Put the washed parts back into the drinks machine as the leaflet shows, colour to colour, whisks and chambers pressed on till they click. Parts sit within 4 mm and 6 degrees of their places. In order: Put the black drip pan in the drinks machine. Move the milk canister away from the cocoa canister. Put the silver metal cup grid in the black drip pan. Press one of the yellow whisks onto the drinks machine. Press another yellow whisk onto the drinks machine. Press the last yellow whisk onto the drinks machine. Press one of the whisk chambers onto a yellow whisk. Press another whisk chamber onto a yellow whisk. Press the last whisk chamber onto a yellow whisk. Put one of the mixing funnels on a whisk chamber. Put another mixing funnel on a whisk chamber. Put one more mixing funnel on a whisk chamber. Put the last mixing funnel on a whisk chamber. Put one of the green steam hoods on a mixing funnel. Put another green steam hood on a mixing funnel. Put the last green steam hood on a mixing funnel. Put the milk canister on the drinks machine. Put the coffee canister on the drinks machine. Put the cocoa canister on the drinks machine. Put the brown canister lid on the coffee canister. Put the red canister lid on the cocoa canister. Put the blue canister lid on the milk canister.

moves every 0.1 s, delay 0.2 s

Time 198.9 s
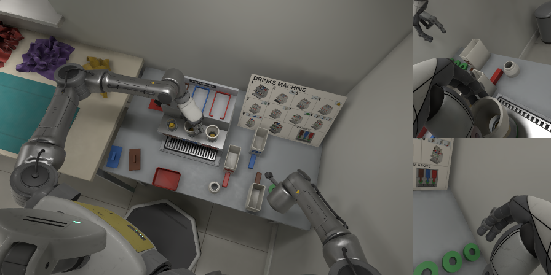C571 R584763284500600500593500536066t512510634i526592636m507592636r489544571e574650216 L485762352497600498430499572055t513486634i526415636m507415635r489453560e384702368

Lt499507500i500491500m500491500r500503506
Lr500503507
Lt500502500r500502507
Li499499500r500500505
L499498499
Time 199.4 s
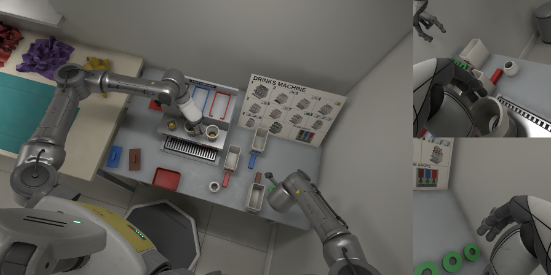C571 R584763284500600500593500536066t512510634i526592636m507592636r489544571e574649216 L485762352497600498430499572071t511493634i526406636m507406635r489456566e384702368

L499491499
L499483499r500500501
L499473500
L499467497e502481504
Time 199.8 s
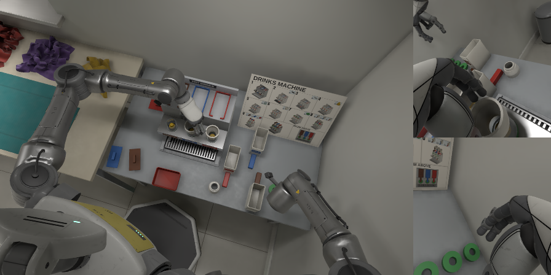C571 R584763284500600500593500536066t512510634i526592636m507592636r489544571e574649216 L485760352497600498430499572072t511493634i525405636m507405635r489456571e384700369

L504473487
L510485474
L516496462
L520501454
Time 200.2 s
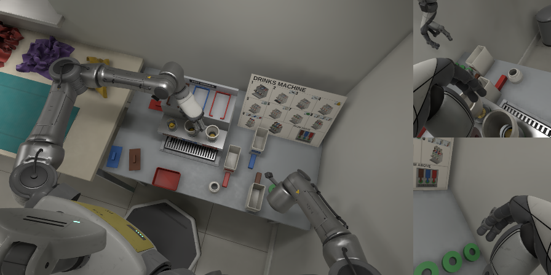C571 R584763284500600500593500536066t512510634i526592636m507592636r489544571e574649216 L486749349497600498430499572072t511493634i525405636m507405635r489456571e386695370

L520506451
L520510451500500499500
L518517454
L517523456500501498500e527520491
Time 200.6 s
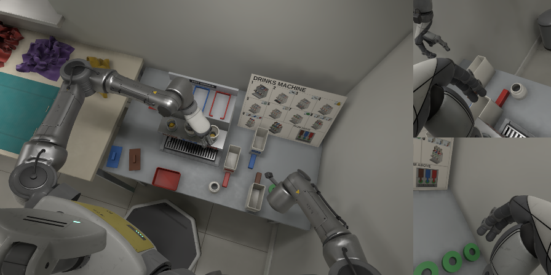C571 R584763284500600500593500536066t512510634i526592636m507592636r489544571e574649216 L493750333497600498430499572072t511493634i525405636m507405635r489456571e393697369

L515530461
L514535464
L512541469
L511544472
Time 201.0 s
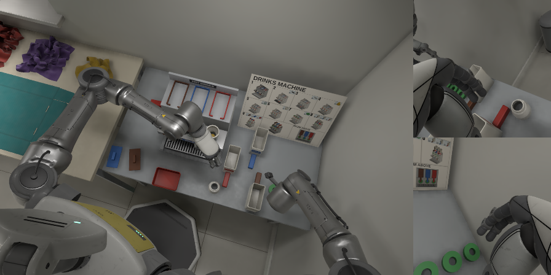C571 R584763284500600500593500536066t512510634i526592636m507592636r489544571e574650216 L502761313498600499431499572072t511493634i525405636m507405635r489456571e407708364

L509546476501500498500
L508547478
L506546481
L505543483500501499500
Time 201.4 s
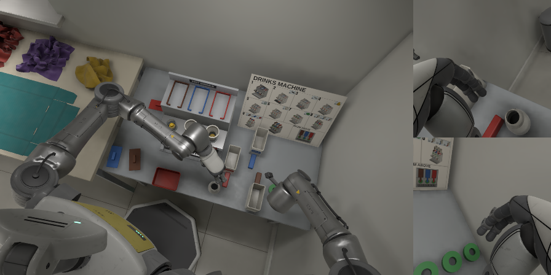C571 R584763284500600500593500536066t512510634i526592636m507592636r489544571e574650216 L507779302499600499431500572072t511493634i525405636m507405635r489456571e413722356

L503537487
L503530491
L501523495
L500516497
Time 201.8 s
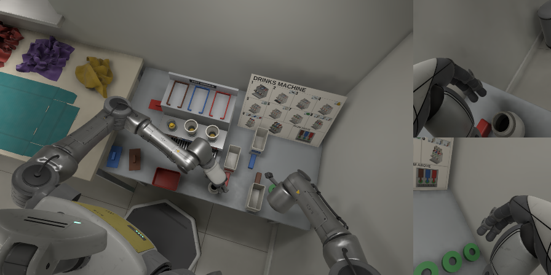C571 R584763284500600500593500536066t512510634i526592636m507592636r489544571e574650216 L509796296499600499432500573072t511493634i525405636m507405635r489456571e415732349

L498508499
hold
hold
L499507500
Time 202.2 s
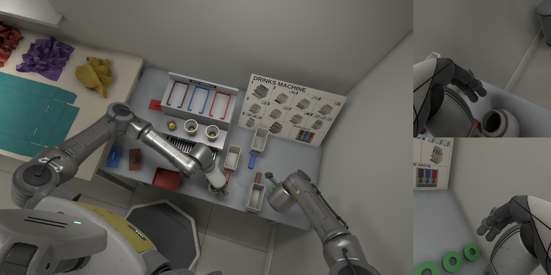C571 R584763284500600500593500536066t512510634i526592636m507592636r489544571e574650216 L510802294499600499432500573072t511493634i525405636m507405635r489456571e415734347

L499515500
L499523500501500500500
L499525501
L499523500
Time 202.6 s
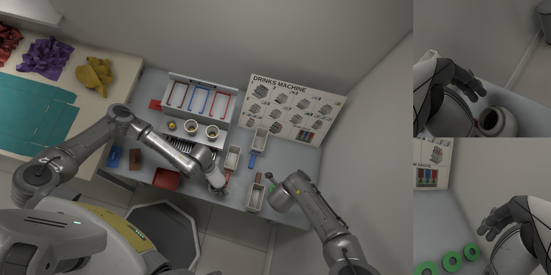C571 R584763284500600500593500536066t512510634i526592636m507592636r489544571e574650216 L510805295499600499432500573072t511493634i525405636m507405635r489456571e415735346

L499517500500500500500
L498509499
hold
hold
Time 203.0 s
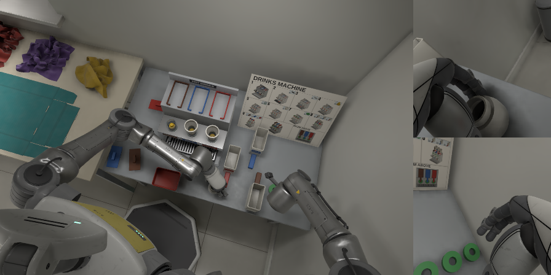C571 R584763284500600500593500536066t512510634i526592636m507592636r489544571e574650216 L510815295499600500432499573072t511493634i525405636m507405635r489456571e416739343

Lt501497500i500503500m500503501
Lt501495500i500504500m500505501
Li500504500
Lt501496500i500504500m500505500
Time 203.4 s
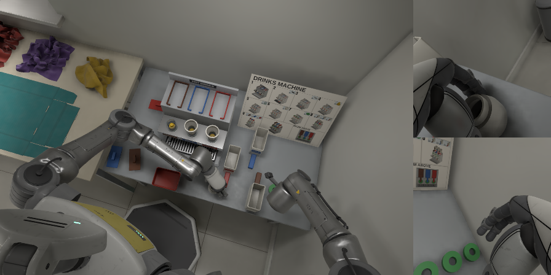C571 R584763284500600500593500536066t512510634i526592636m507592636r489544571e574650216 L510815295500600500432500573068t512491634i525407636m507406635r489456571e416739343

L498501501t501496500i500504500m500505500
Lt501496500i500504500m500505500
Lt501496500i500505500m500505500
Lt501496500m500505500
Lt501496500i500505500m500505500
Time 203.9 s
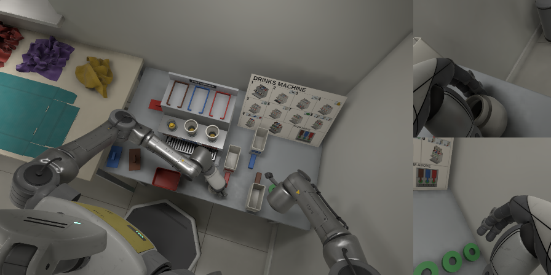C571 R584763284500600500593500536066t512510634i526592636m507592636r489544571e574650216 L510815295500600500432500573058t513485634i525412636m507411635r489456571e416739343

Lt500501500m500505500
Lt500498500i500501500m500501500
Lt500492499i500503499m500502499r500500498
Lt501485498i500505499m500504499r500500497
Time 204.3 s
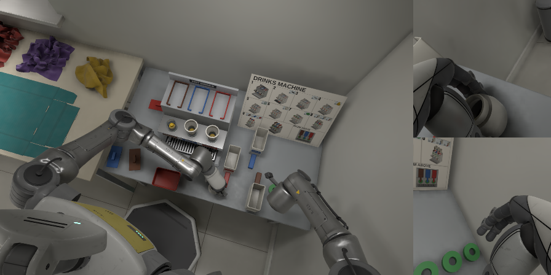C571 R584763284500600500593500536066t512510634i526592636m507592636r489544571e574650216 L510815295500600499432500573054t513485634i525414636m507415635r489456571e416739343

Lt501485498i500507499m500506499r500500497
L499497500t501486498i499508499m500508499r500500497
L499490500t501486498r500500497
L499481500t501486498r500500497
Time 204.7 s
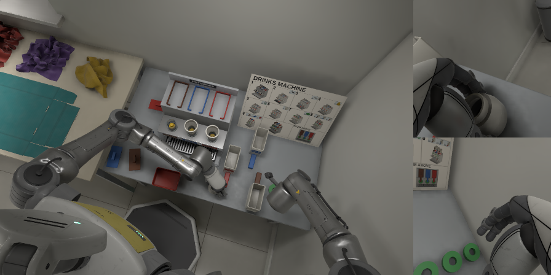C571 R584763284500600500593500536066t512510634i526592636m507592636r489544571e574650216 L510815295499600500432500573051t513482634i526414635m507414635r489456568e416739343

L498473500t501486498i499508500r500499497
L498470499t501486498r500499497
L499471499t501486498r500499497
L499476499t501486498r500499497
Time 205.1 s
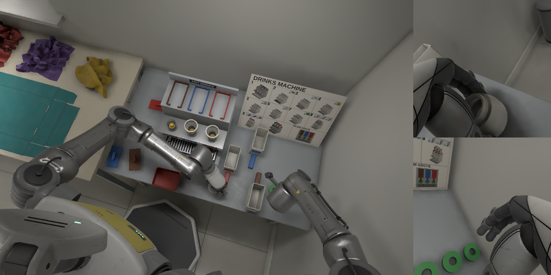C571 R584763284500600500593500536066t512510634i526592636m507592636r489544571e574650216 L510805295499600500432499573051t513482634i526414635m507415635r489455564e415736346

L499482500t501486498
L499489500t501486498r500499498
L499494500t501486498r500499499
Lt501486498
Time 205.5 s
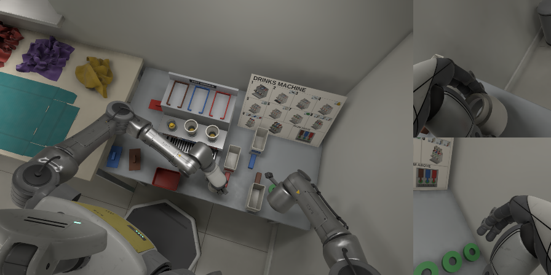C571 R584763284500600500593500536066t512510634i526592636m507592636r489544571e574650216 L510798295499600500432499573051t513482634i526414636m507415635r489454561e416732349

Lt501486498
Lt501486498
Lt501486498
R498498500501500500500t500498500i500502500m500502500 L499498500t501486498
R493494504503500502500t499494500i500506500m500506500 L498492504498499498500t501486498
R486489508505499505500 L497483510496499496500t501486498
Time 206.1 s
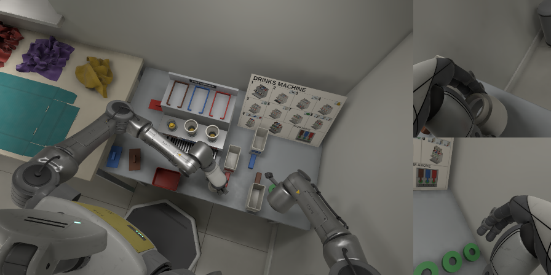C571 R584763285500600500593500536066t512510634i526592636m507592636r489544571e574650216 L510798295499600500432499573051t513482634i526414636m507415635r489454560e416732349

R480484513509498508500 L495474516494498494500t501486498
R476481516512497511500 L494467520492498492500t500486498
R476480517514497513500 L493463523489498489500t500486498
R477481516515497514500 L493461525487497488500t500486498
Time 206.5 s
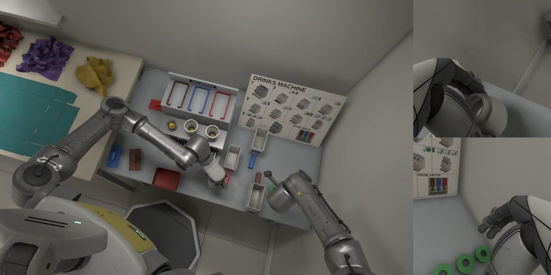C571 R578759289492599509592504538077t511504634i526598636m507598636r489544571e574649213 L509790300505600494430508571051t513482634i526414636m507415635r489454560e411730352

R478482515515497514500e499498485 L493462525487497487500t500486498
R479483514514497514500 L494463523487497487500t500486498
R480484514514497514500 L493466522487497486500t500486498
R481486513514497515500 L493467521487497486500t500486498
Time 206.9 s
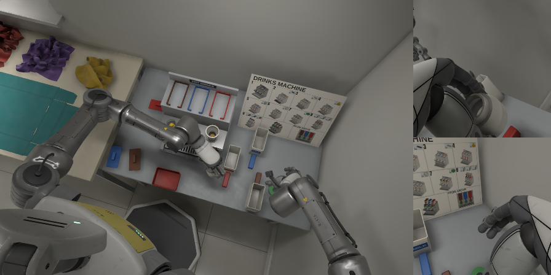C571 R567750297470591530588514544077t511504634i526598636m507598636r489544571e573647204 L508772310525594476432535564051t513482634i526414636m507415635r489454560e394725359

R481486513514497515500 L494468521488497486500t500486498
R481486513514497515500 L494469520488497486500t500486498
R481487513514497515500 L494470520487497486500t500486498
R481487513514497516500 L494470520487497486500t500486498
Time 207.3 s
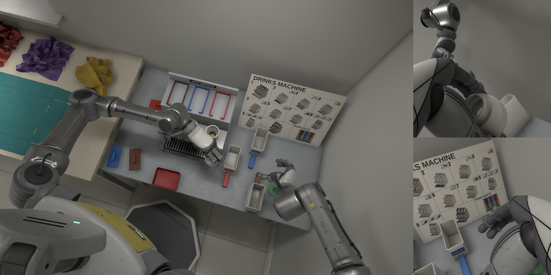C571 R559744304451576544582523552077t511504634i526598636m507598636r489544571e574649200 L506759318544581462438558553051t513482634i526414636m507415635r489454560e383728358

R481488513514497516500 L494469520488498486500t500486498e490522485
R482487514514498515500e500493522 L494469520488498485500t500486498e494522484
R481488514513498515500e502503518 L494469520488497485500t500486498
R480488514513497516500e504511513 L495469520488497485500t500486498
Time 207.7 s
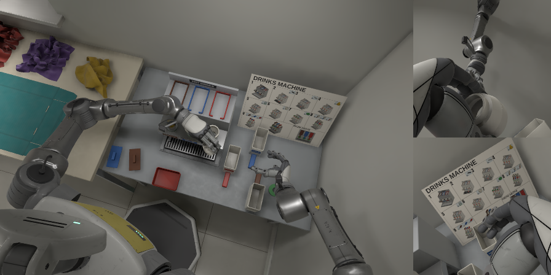C571 R551738310435554554575529560077t511504634i526598636m507598636r489544571e573647205 L505745327560564452450577539051t513482634i526414636m507415635r489454560e377737352

R480487514513497516500e505515512 L495467520489497485500t500486498
R479487514512497515500e505517513 L495466521489497485500t500486498
R479486515512497515500 L495465522489497485500t500486498
R477486516512497516500 L495465521490498486500t500486498
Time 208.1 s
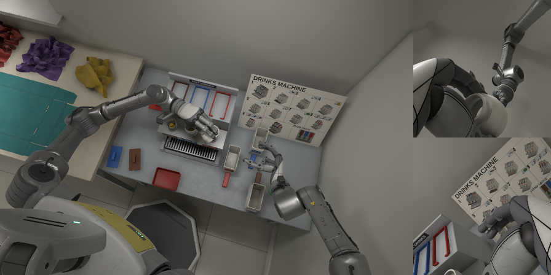C571 R543732316424528558565533569077t511504634i526598636m507598636r489544571e575652209 L504731335574542447466591524051t513482634i526414636m507415635r489454560e377744346

R476486518512497516500 L495468519492498488500t500486498
R475485518511498516500 L496473516493498491500t500486498
R475484518510498515500 L497480511495499493500t500486498e513508492
R476484517509498513500 L498485507497500495500t500486498e513508492
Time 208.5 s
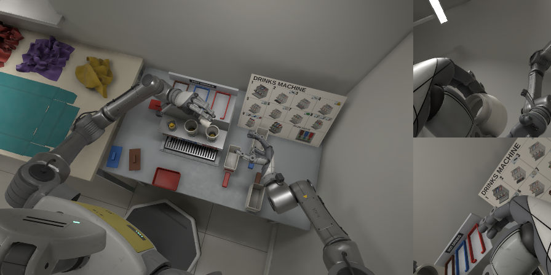C571 R534725324418501557554534577077t511504634i526598636m507598636r489544571e577660216 L502717344581522446481597512051t513482634i526414636m507415635r489454560e381748342

R481487514507498510500 L498492504t500486498e509505495
R486491509505499507500 Lt500486498
R492495504 Lt500486498
R496497501 Lt500486498
